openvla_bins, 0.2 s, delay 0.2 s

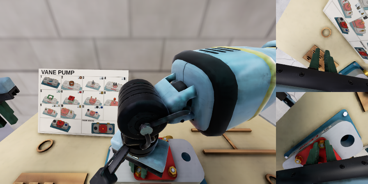R 3 203 259, 0 86 51, -91 -21 35, 18. L -386 85 290, 0 86 52, 87 -26 43, 14. Base. Camera 407, 0 -86 -51

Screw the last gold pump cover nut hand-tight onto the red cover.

128 128 128 128 128 128 76 128 128 128 128 128 128 32 128 128 128
